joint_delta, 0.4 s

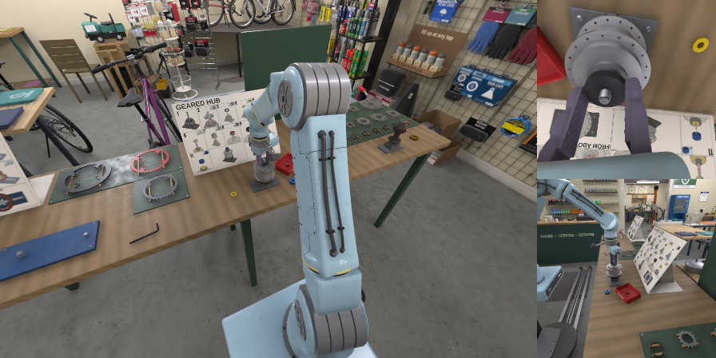R joints 14 31 10 97 -23 62 -40, 574 -67 131, 0 1 -100, -36 93 1, 37. Torso joints 531. Camera 14 151 641, 65 -29 -71, -41 -91 0

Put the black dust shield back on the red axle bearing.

R508500509504497496471463
